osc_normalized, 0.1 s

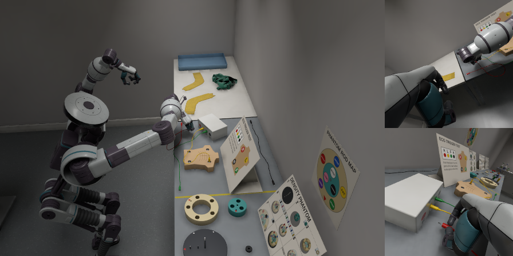R 788 234 41, 24 7 -97, 26 -97 -1, 0, tips 26 43 134, 27 68 136, 9 56 78. L 429 496 334, 0 0 -100, -100 -1 0, 9, tips 24 -37 133, 26 -79 135, 8 -54 93. Base. Camera 418 -1527 1357, 17 79 -59, 97 -24 -3

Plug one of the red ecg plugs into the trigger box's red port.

[0.020, 0.001, 0.000, 0.003, -0.014, 0.021, 1.00, 0.000, 0.000, 0.000, 0.000, 0.000, 0.000, 0.000, 0.000, 0.000, 0.000, 0.000, 0.000, 0.000, 0.000, 0.000, 0.85, 0.000, 0.000, 0.000, 0.000, 0.000, 0.000, 0.000, 0.000, 0.000, 0.000, 0.000, 0.000]
